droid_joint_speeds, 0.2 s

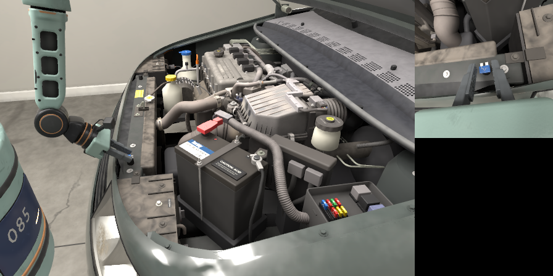R joints -68 74 7 121 -124 61 17, 288 355 743, 74 10 -67, 8 -99 -6, 26. Torso joints 225. Camera 414 -361 1240, 11 84 -53, 99 -15 -2

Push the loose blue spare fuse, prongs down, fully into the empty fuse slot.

[-0.21, 0.12, -0.01, -0.07, 0.28, 0.33, 0.04, 0.67, 0.000]
